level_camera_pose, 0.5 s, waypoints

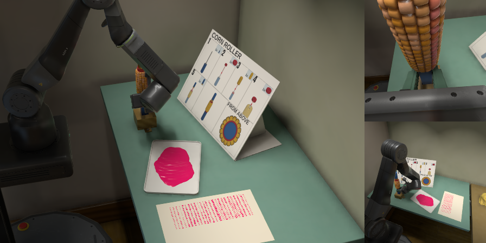R -139 1024 1538, -22 57 79, 96 0 27, 23. Base. Camera 1125, 0 59 81, 100 0 0
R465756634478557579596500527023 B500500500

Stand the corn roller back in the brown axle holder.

R465763634478557579596500527012
